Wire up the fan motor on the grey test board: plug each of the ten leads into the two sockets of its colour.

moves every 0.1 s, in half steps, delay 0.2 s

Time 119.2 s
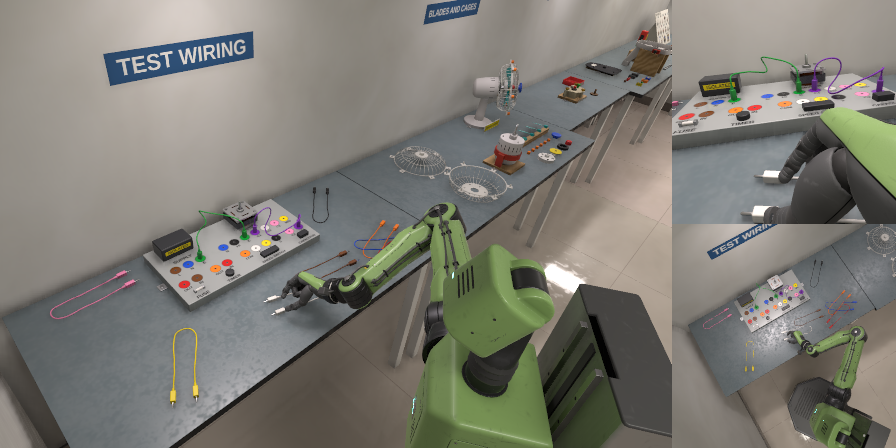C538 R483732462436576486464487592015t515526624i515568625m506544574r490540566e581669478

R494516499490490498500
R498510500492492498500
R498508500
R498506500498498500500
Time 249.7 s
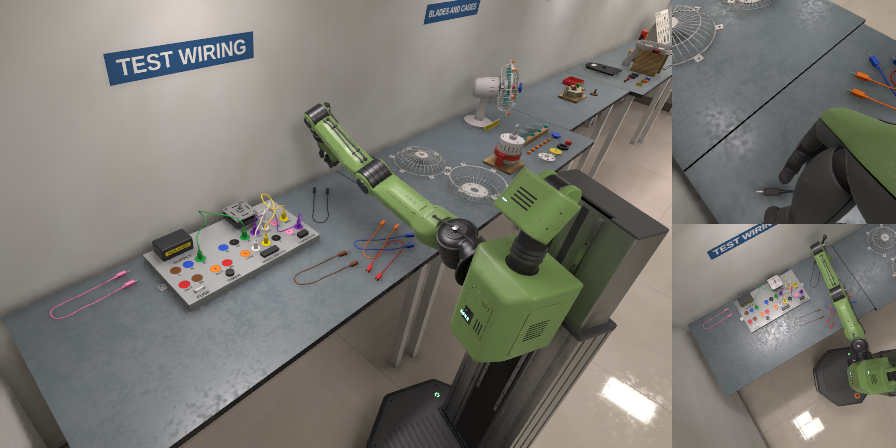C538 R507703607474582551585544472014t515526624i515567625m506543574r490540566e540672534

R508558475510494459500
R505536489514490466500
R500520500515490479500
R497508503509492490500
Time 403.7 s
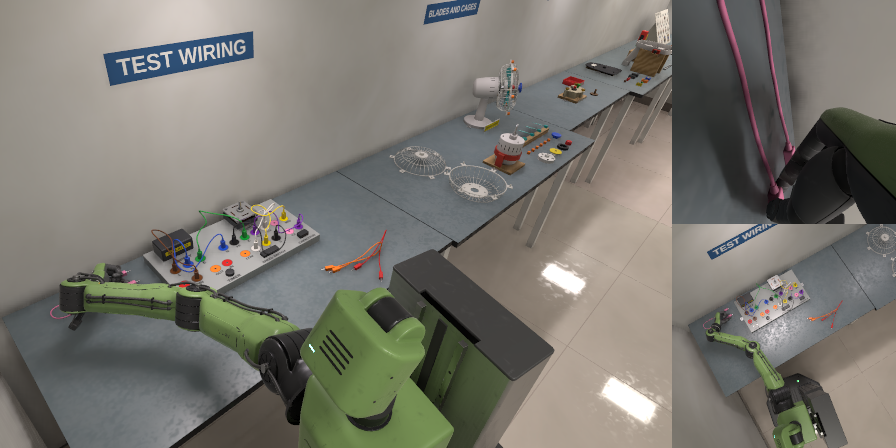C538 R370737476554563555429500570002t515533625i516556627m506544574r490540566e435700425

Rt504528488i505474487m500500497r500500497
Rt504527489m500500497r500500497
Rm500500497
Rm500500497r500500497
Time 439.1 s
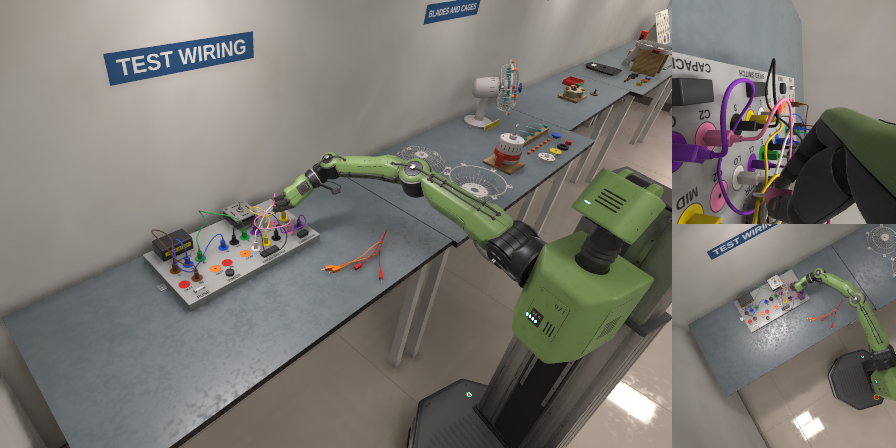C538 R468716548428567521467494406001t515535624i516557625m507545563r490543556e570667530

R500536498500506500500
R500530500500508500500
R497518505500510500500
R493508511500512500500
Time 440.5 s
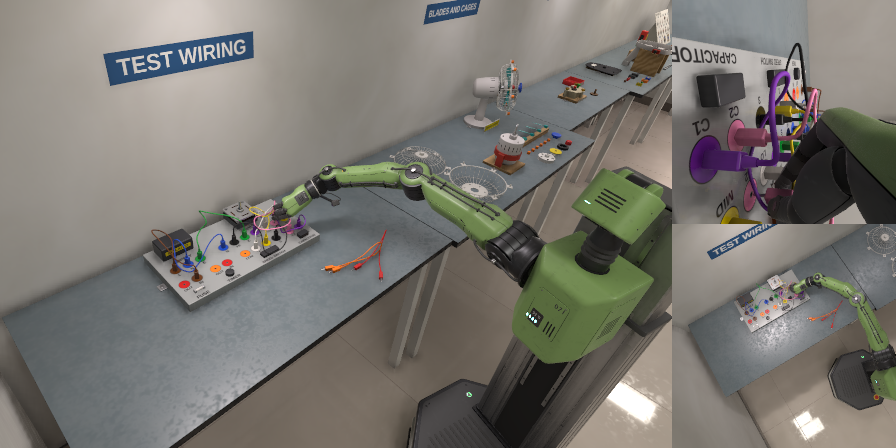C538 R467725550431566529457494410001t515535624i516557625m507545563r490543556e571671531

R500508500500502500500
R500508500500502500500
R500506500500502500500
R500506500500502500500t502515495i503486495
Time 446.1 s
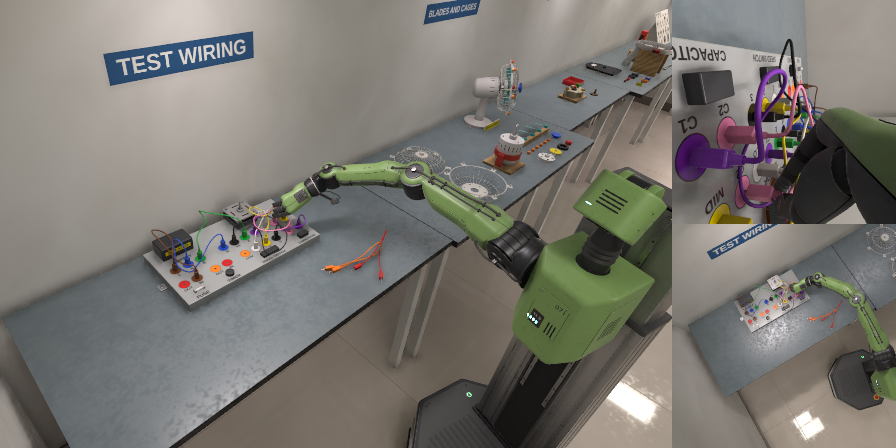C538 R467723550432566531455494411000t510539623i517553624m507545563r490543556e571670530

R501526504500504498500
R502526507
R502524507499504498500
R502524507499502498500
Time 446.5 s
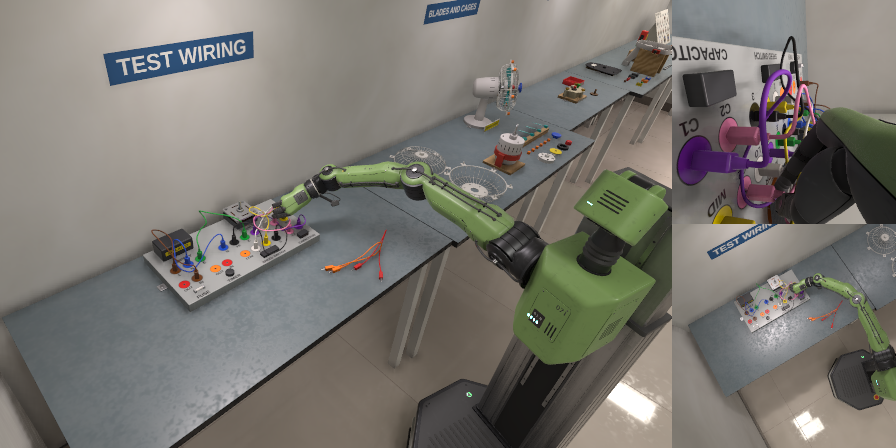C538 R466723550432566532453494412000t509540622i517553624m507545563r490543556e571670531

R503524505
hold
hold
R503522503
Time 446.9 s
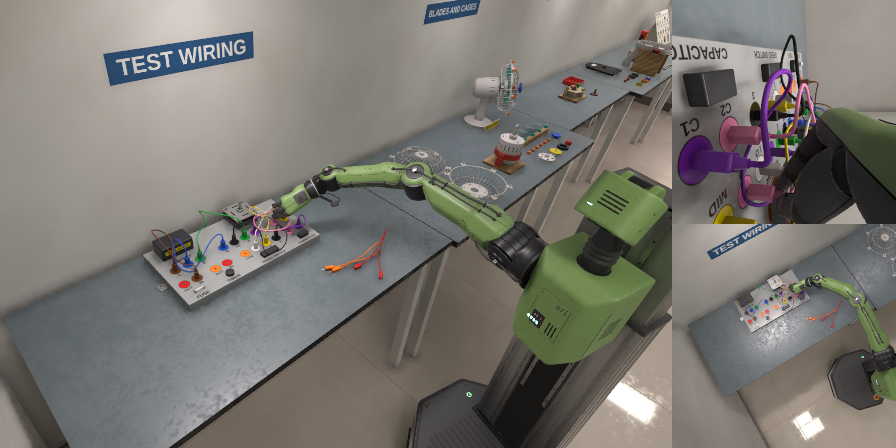C538 R466724550432566532452494412000t509540622i517554624m507545563r490543556e571671531

hold
R504524501
R504526501
R505528503
R507528506
R502528507499502498500
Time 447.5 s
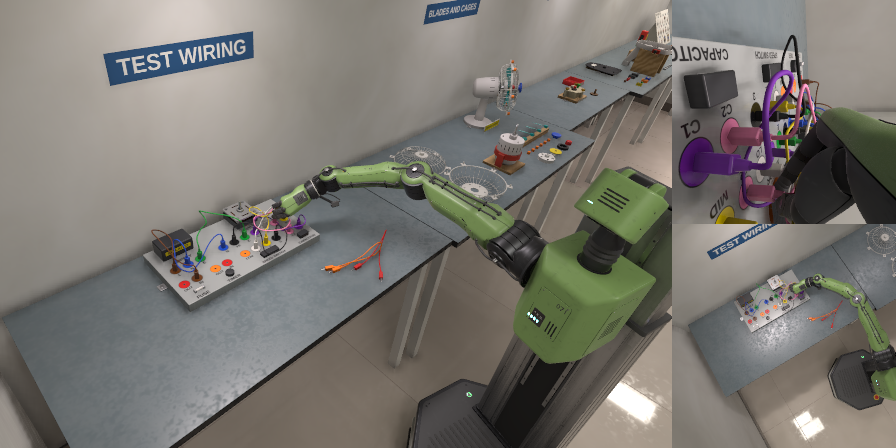C538 R466724550432566533452494413000t509540622i517554624m507545563r490543556e572670531

R500528506499504498500
hold
R505526503499500496500
hold
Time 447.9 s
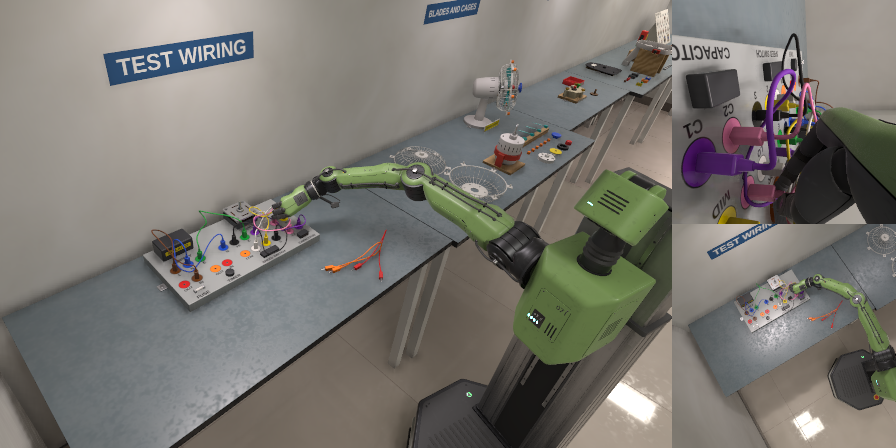C538 R466724550432565533451493413000t509541622i516554624m507545563r490543556e571671531

hold
R501512502499498498500t509521491
R498502501498498500500t508513495i503485494m500500502r500499502
R498502501t507498500i500501499m500499504r500499505
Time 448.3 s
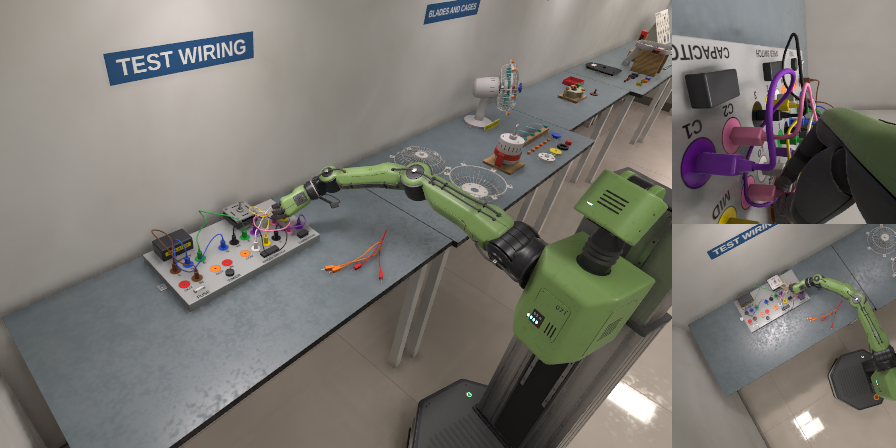C538 R466724550432566533451493413000t509541622i516554624m507545563r490543556e571671531

Rt506487502i499512502m500499509r500497509
R502502500t505485502i498514502m500499506
Rt503486501i498513501r500499505
R505490495499494498500t500494500i499505500m500500502r500500502
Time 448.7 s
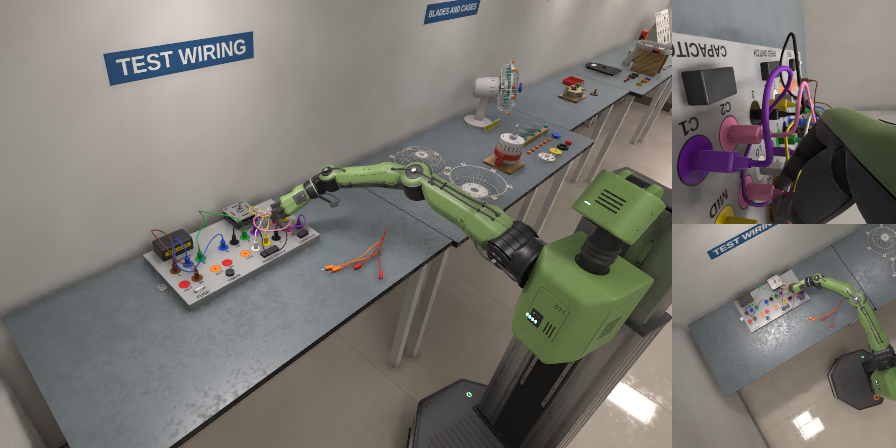C538 R466724550432566532452493413000t513537623i517557624m507544567r490542561e571671531

R514482493493488494500t500498500
R525468492488482491500i500499500m500500502
R534458488484476490500t499500501m499500502
R530452487483478494500t499501500i500499500
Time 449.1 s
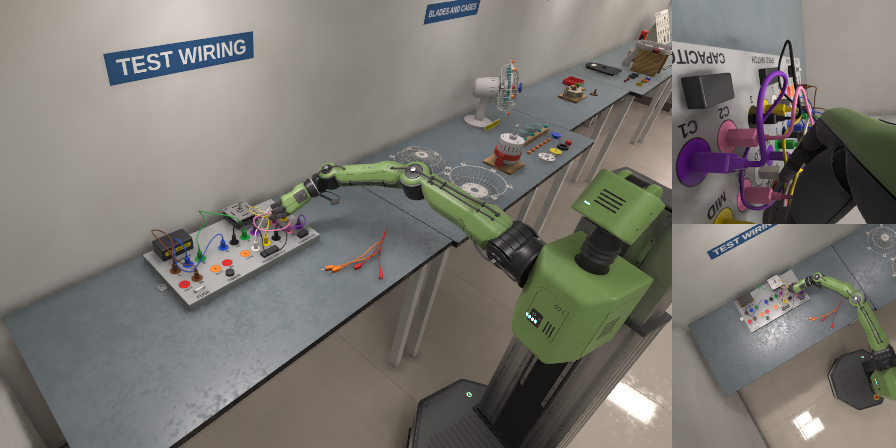C538 R467723550432568527456491411016t516525624i515569625m507544572r490540566e571670530

R521450489486484499500i500499500m500500502
R514458493487490501500t500501500
R511470497489494501500m500500501
R505480495487500501500
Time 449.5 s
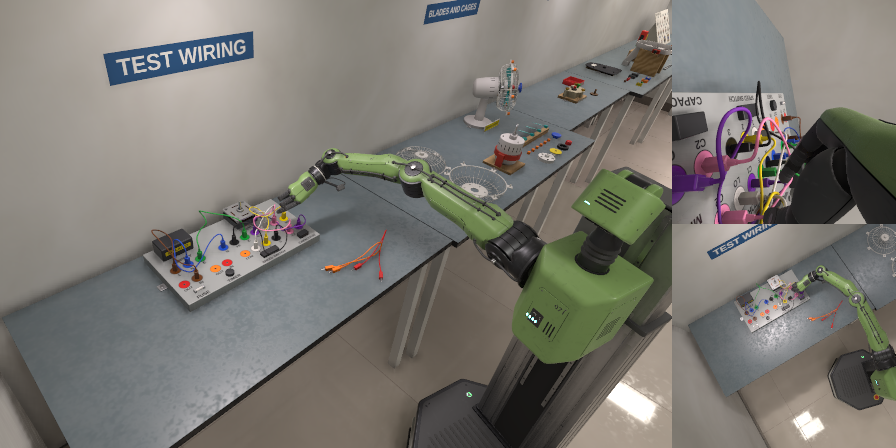C538 R473713547433573508469482406015t515526624i515568625m506543573r490540566e570667530

R499482489484504500500
R493476469467508498500
R488470448452508494500
R488472425447504489500
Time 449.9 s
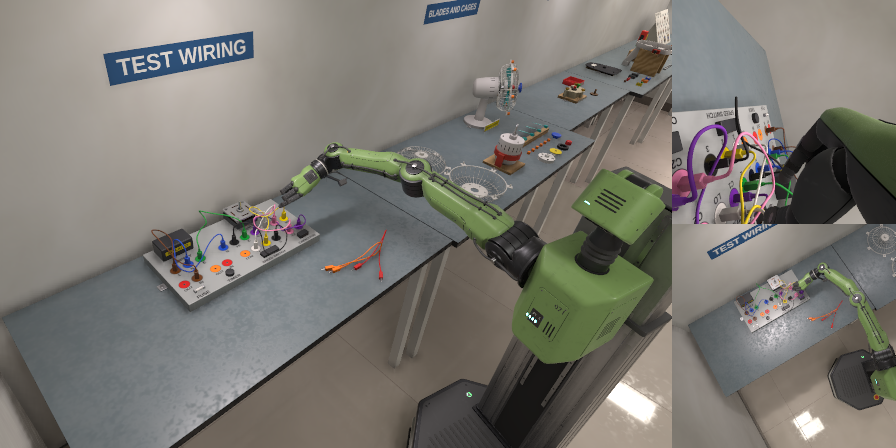C538 R474707545432573500470473408014t515526625i515568625m506543574r490540566e570667530

R489478404450496488500
R492484393456492485500
R495486386461490484500
R498490384467490484500
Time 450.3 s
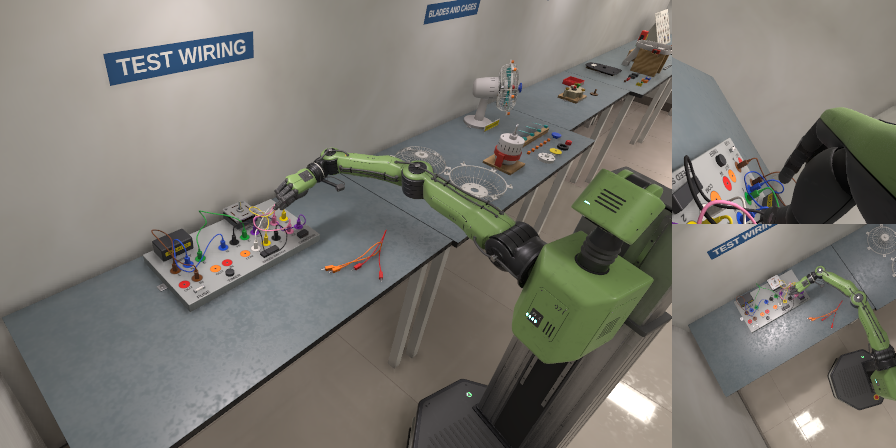C538 R471702528437574474465444425014t515526625i515568625m506543574r490540566e572670531

R499496386469494482500
R493506395474502479500
R488518406479512478500
R483528428483522477500
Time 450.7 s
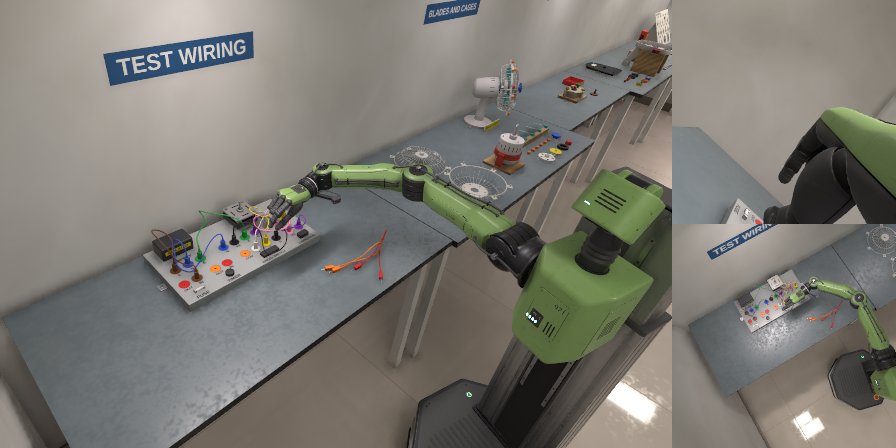C538 R471699502450571451461431440014t515526625i515568625m506543574r490540566e572672531

R479532452488528481500
R479526468493530486500
R482518479496528491500
R485510484498524493500
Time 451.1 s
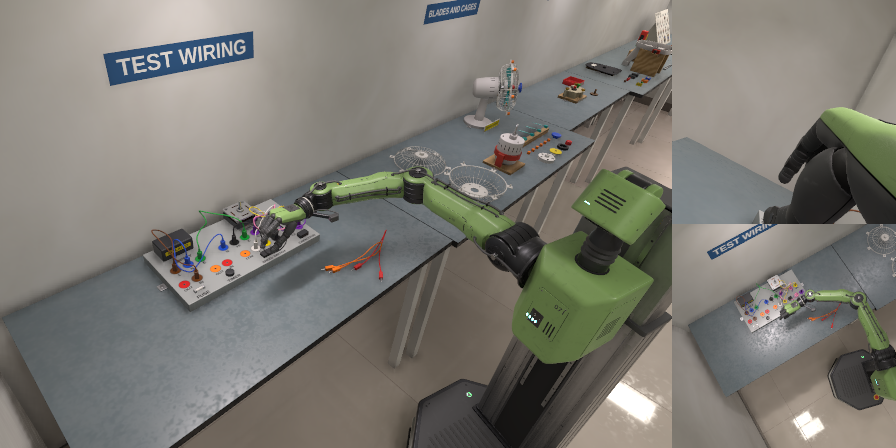C538 R468705485454572448442432456014t515526625i515568625m506543574r490540566e573675531

R486504488499522496500
R488500491499522498500
R490496491499522498500
R492496492499522498500
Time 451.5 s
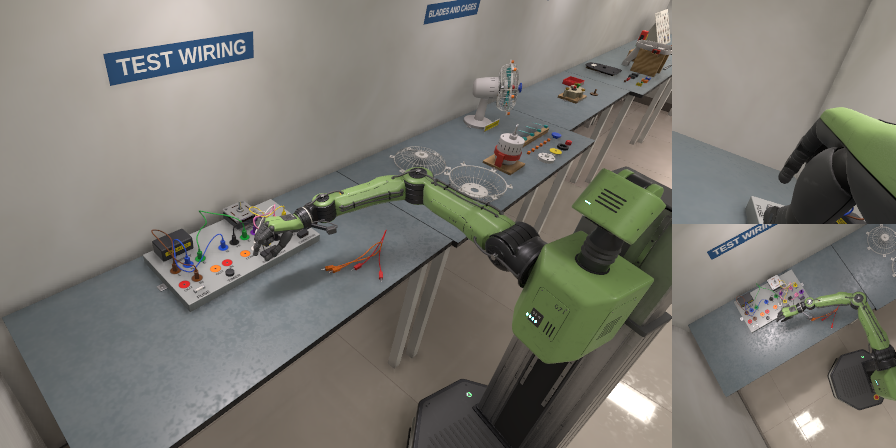C538 R464707482449574455430434470014t515526625i515568625m506543574r490540566e573675531

R493494494500522500500
R495494497500522500500
R499494498498522500500
R500494500498522500500
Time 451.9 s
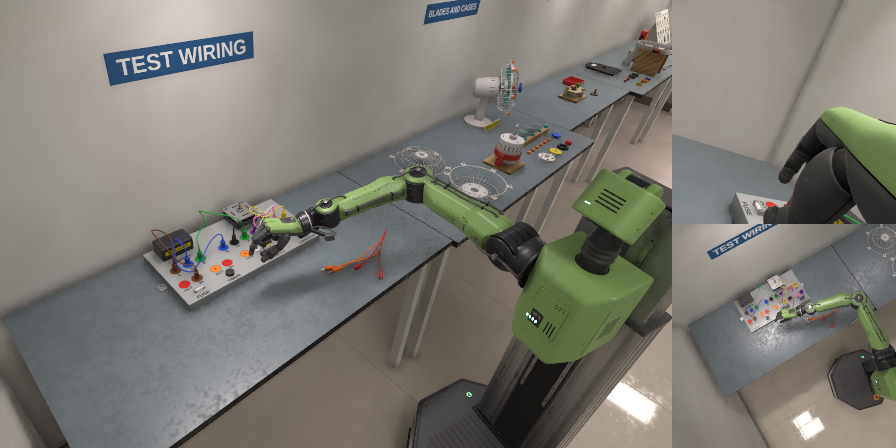C538 R462707481443574464426435483014t515526625i515568625m506543574r490540566e572674531

R500494502498522501500
R503496503498524501500
R507496506498524500500
R509494506500524500500
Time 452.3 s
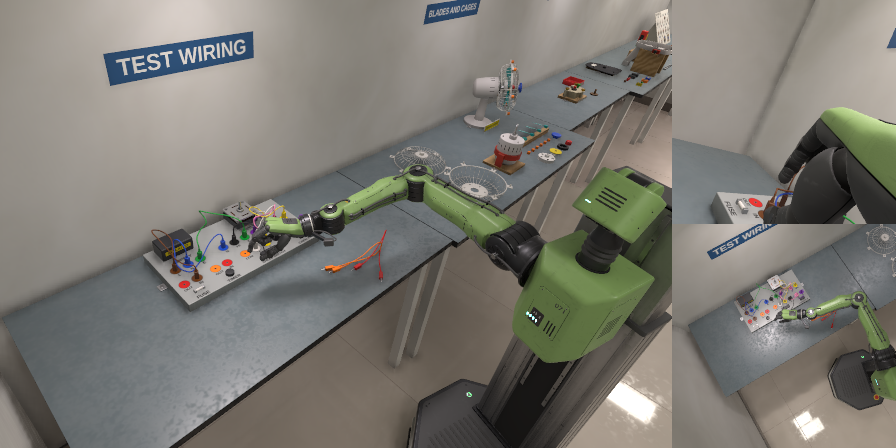C538 R461705481438574473424435497014t515526625i515568625m506543574r490540566e572673531

R511494505498522501500
R516496504496522501500
R519496505496522501500
R522496503496522501500
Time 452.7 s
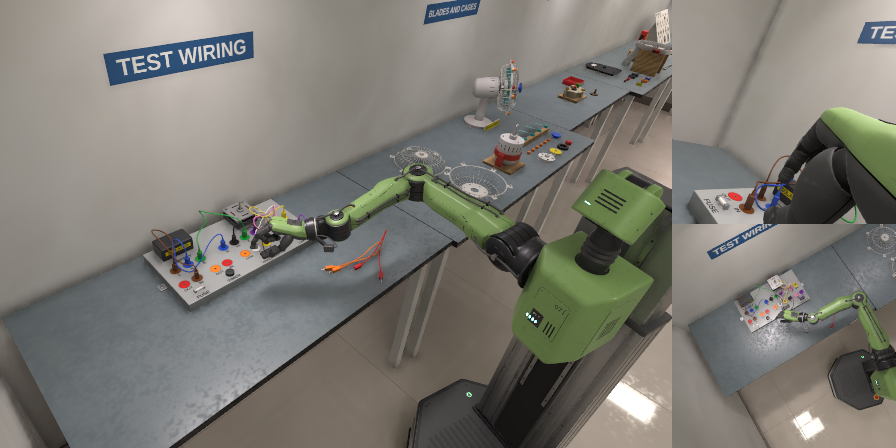C538 R463704483434573483425435512014t515526625i515568625m506543574r490540566e572672531

R526496504495522503500e504514501
R531494501495522503500e505526503
R535494500491522502500e502516500
R546494497489524503500e498486500
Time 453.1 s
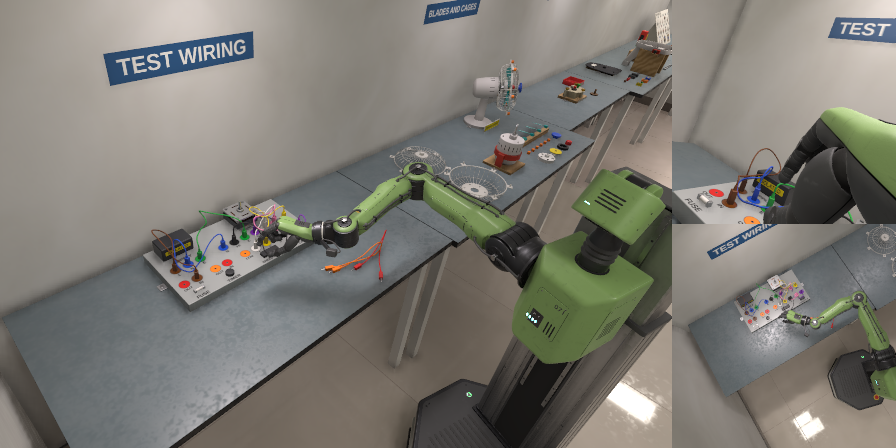C538 R468703484430571492430434527014t515526625i515568625m506543574r490540566e572672531

R560494492484528504500
R577494488478530507500
R590496485471530509500
R597500483465526508500
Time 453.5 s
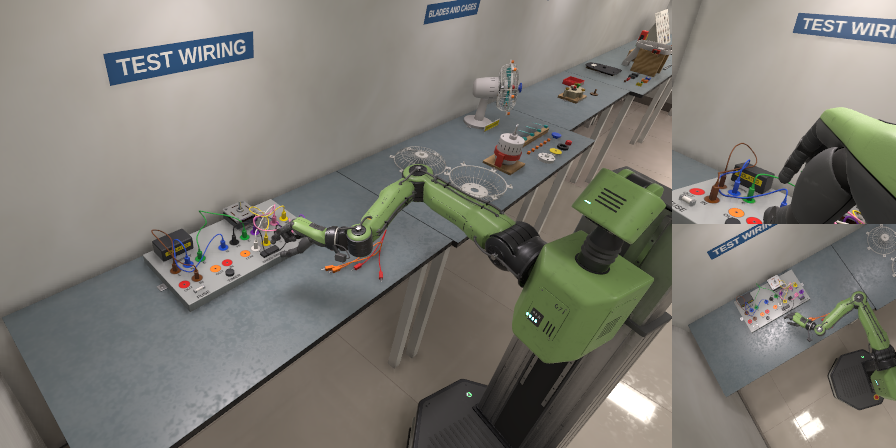C538 R478701483428569500438436545014t515526625i515568625m506543574r490540566e573674531

R591506481461522507500
R571510487462518505500
R550512490470512505500
R526508494483506502500
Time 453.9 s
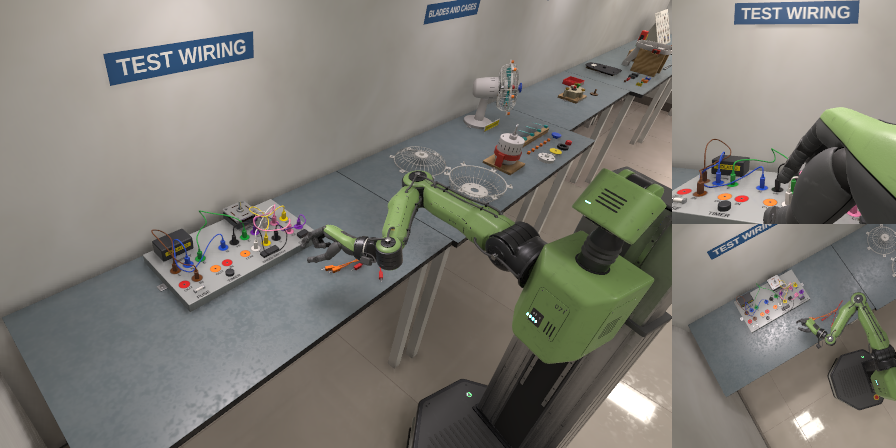C538 R498701480423564497453448571014t515526625i515568625m506543574r490540566e574679532

hold
R500502498
R500502500500500500500
hold
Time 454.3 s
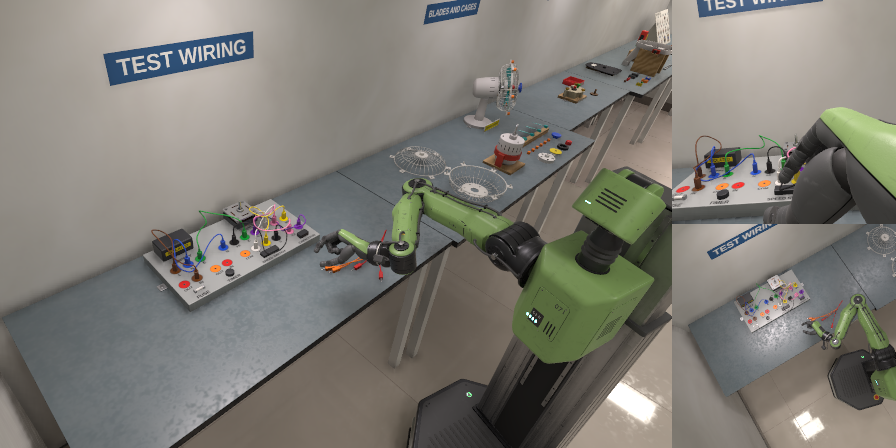C538 R504703478422562492459458581014t515526625i515568625m506543574r490540566e575684531

hold
hold
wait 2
R499500498
hold
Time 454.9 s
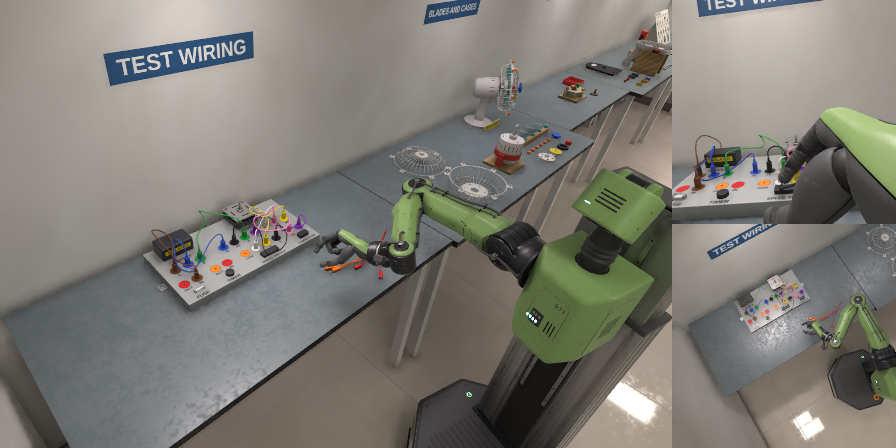C538 R504703478422562492459458581014t515526625i515568625m506543574r490540566e575684531

hold
hold
R500494500
R500482500e500484500
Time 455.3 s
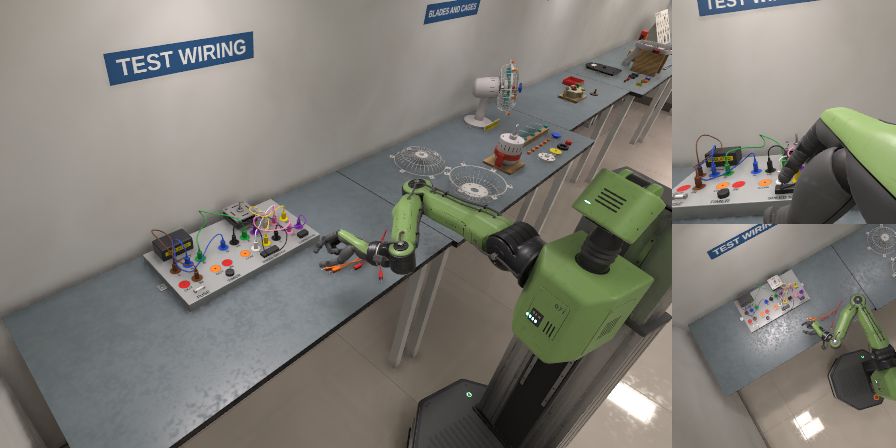C538 R504703478422562492458458581014t515526625i515568625m506543574r490540566e575684531

R500466498e500468500
R502454499e500462500
R502450500e500464498
R500454502e500458500
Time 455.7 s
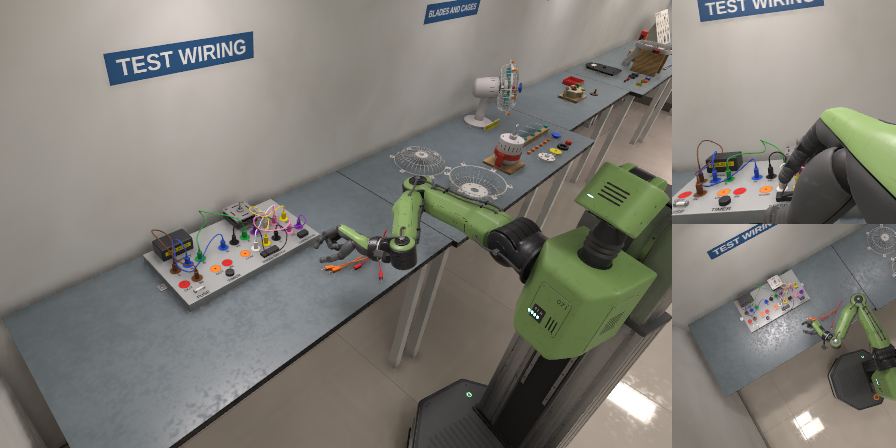C538 R504697478422562492459458581014t515526625i515568625m506543574r490540566e575682531

R500468502e500444502
R500484500e499460504
Re500488500
hold
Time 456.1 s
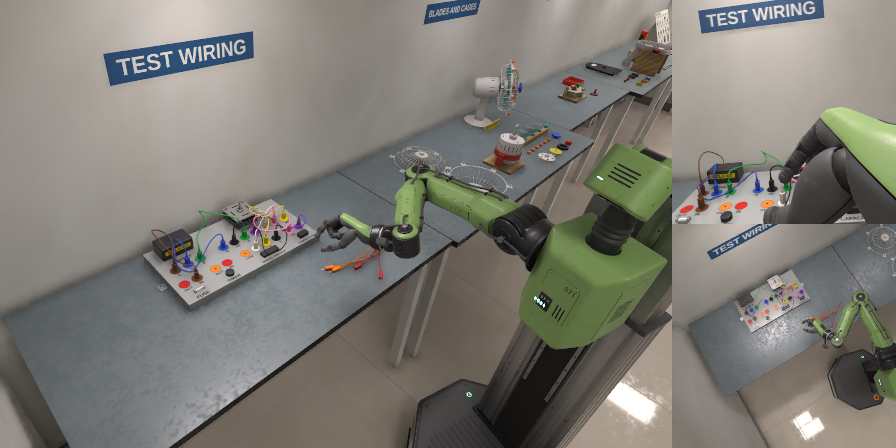C538 R504689478422562492459458581014t515526625i515568625m506543574r490540566e575672531

hold
hold
B500500501
B501500508
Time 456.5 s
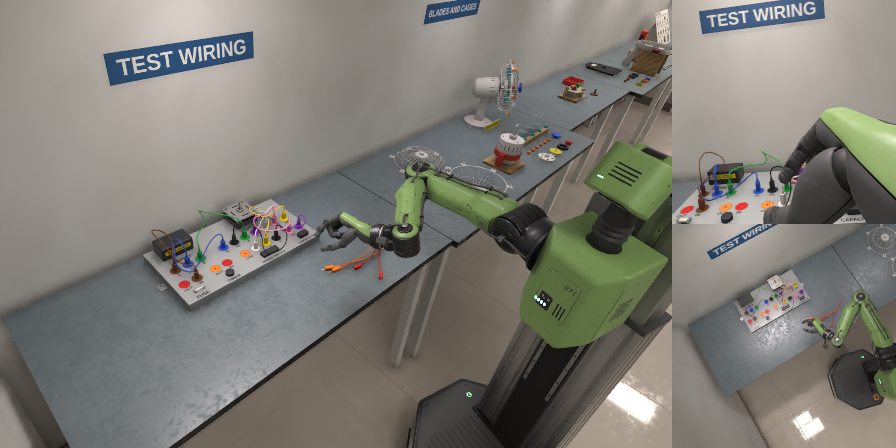C538 R504689478422562492459458581014t515526625i515568625m506543574r490540566e575670531

B503500524
R499500498500500500500 B506500542
B508500555
R499500496 B508500560
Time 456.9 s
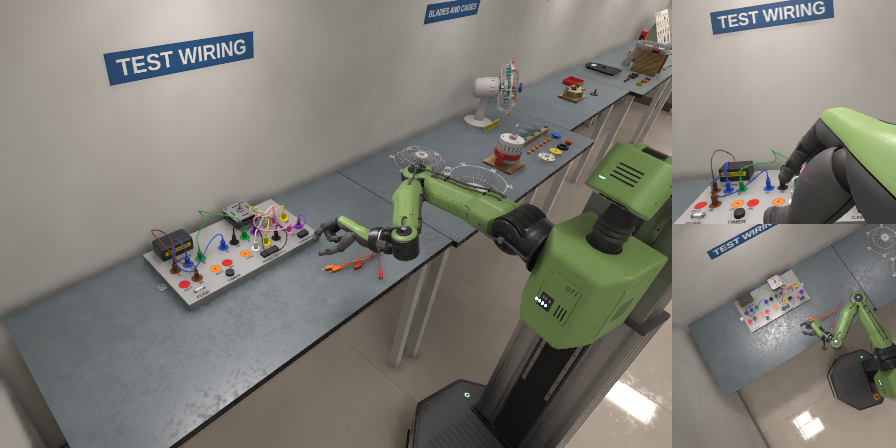C538 R502689471422562488455458579014t515526625i515568625m506543574r490540566e571670529

B508500557
R502498500500500500500 B506500547
B504500531
B502500512
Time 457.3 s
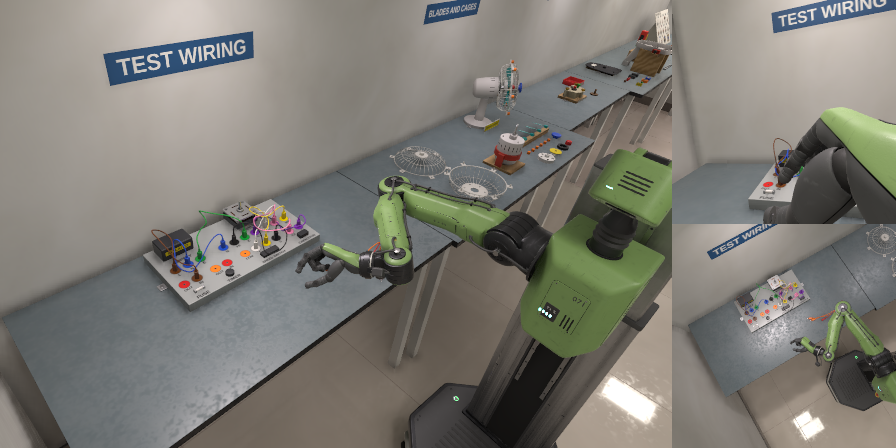C538 R494689441426562475442458570014t515526625i515568625m506543574r490540566e553671511

R501500502 B501500494
R501500502 B500500478
B500500464
R501500502500500500500 B500500451
